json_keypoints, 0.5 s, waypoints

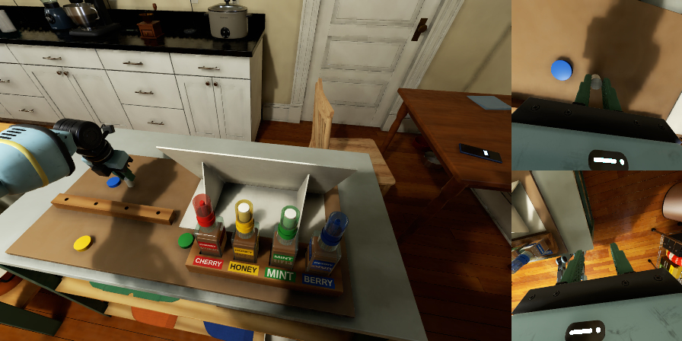R 361 -442 321, 0 0 -100, -17 -98 0, 49. L 652 409 66, 24 -5 -97, -20 -98 0, 21. Base. Head -1 45. Camera 165 -1 574, 71 -1 -71, -2 -100 0
{"right": {"points": [360.9, -442.3, 440.9, 366.5, -408.6, 320.8, 354.6, -476.2, 320.9]}, "left": {"points": [623.5, 415.0, 182.3, 648.5, 389.2, 66.0, 656.4, 429.1, 66.0]}, "base": [0.0, 0.0, 0.000], "head": [-0.017, 0.786]}

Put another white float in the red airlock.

{"right": {"points": [360.2, -442.1, 441.3, 366.0, -408.5, 321.2, 354.1, -476.1, 321.3]}, "left": {"points": [513.3, 303.9, 308.4, 539.6, 280.8, 192.3, 546.0, 315.0, 192.2]}}
